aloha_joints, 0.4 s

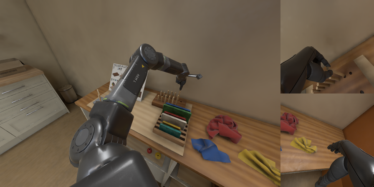R joints 111 49 -92 109 -106 79 -118, 503 -189 312, 0 0 -100, 100 0 0, 96, tips 15 -12 123, 21 106 124, 4 106 125, -13 107 122, -28 104 102. L joints -61 142 27 63 96 -36 58, 649 464 188, 5 3 -100, -86 -50 -6, 0, tips 15 -36 125, 16 -57 126, 6 -46 63, -10 -43 56, -22 -42 51. Torso joints 325. Base. Head 60 36. Camera 47 77 612, 40 70 -59, 86 -51 -2
[-1.070, 2.480, 0.479, 1.097, 1.683, -0.620, 1.006, 0.00, 0.015, -0.036, 0.125, 0.016, -0.057, 0.126, 0.006, -0.046, 0.063, -0.010, -0.043, 0.056, -0.022, -0.042, 0.051, 1.936, 0.852, -1.612, 1.896, -1.847, 1.384, -2.068, 1.00, 0.015, -0.012, 0.123, 0.021, 0.106, 0.124, 0.004, 0.106, 0.125, -0.013, 0.107, 0.122, -0.028, 0.104, 0.102, 0.325, 0.000, 0.000, 0.000, 1.041, 0.625]

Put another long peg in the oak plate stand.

[-1.074, 2.480, 0.474, 1.099, 1.673, -0.610, 1.012, 0.00, 0.017, -0.052, 0.120, 0.019, -0.044, 0.121, 0.006, -0.045, 0.063, -0.011, -0.044, 0.055, -0.022, -0.042, 0.051, 1.935, 0.852, -1.613, 1.895, -1.847, 1.383, -2.068, 1.00, 0.015, -0.012, 0.123, 0.021, 0.106, 0.124, 0.004, 0.106, 0.125, -0.013, 0.107, 0.122, -0.028, 0.104, 0.102, 0.325, 0.000, 0.000, 0.000, 1.041, 0.625]
